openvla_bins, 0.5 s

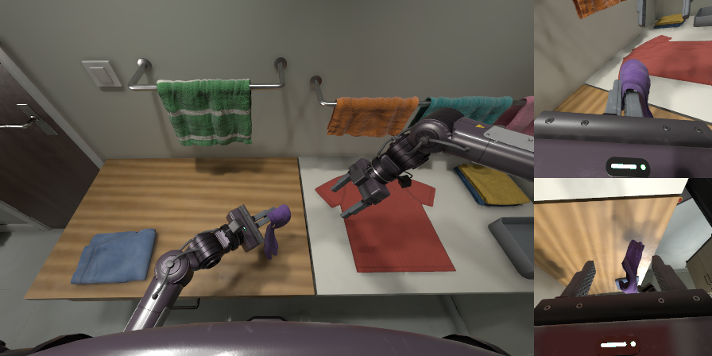R 208 64 617, -53 60 60, 10 75 -66, 80. L 15 101 631, 77 -35 54, 52 83 -22, 4. Base. Head 0 52. Camera 1553, 0 -61 -79

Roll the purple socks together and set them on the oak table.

127 139 136 86 136 179 186 121 127 116 135 138 148 0 128 128 128 128 128
